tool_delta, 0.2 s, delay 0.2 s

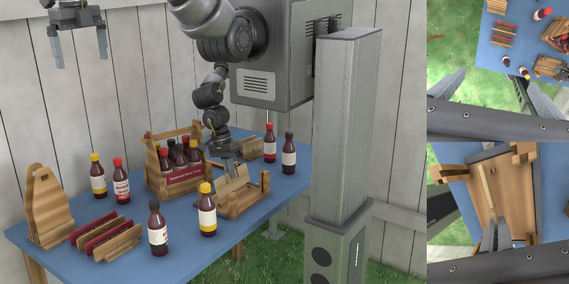R 27 645 1297, 20 97 -16, -73 26 63, 4. L -324 169 1004, 0 100 0, 65 0 76, 110. Base. Camera 741, -2 37 93, 100 5 0

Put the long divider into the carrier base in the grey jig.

R500503511500500500496 L500500500 B500500500
